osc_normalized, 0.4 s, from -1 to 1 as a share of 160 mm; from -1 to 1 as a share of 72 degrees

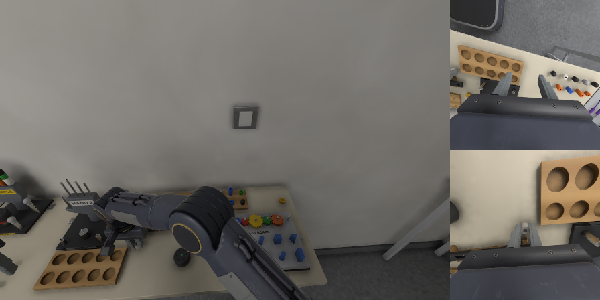R 394 265 21, 0 0 -100, 3 100 0, 16. L 286 534 152, 0 0 -100, -15 99 0, 57. Base. Camera 59 -5 658, 79 -8 -60, -9 -100 0

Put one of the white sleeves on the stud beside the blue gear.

[0.012, -0.077, 0.371, 0.000, 0.000, 0.035, 1.00, 0.000, 0.000, 0.000, 0.000, 0.000, 0.000, -0.04, 0.000, 0.000, 0.000]
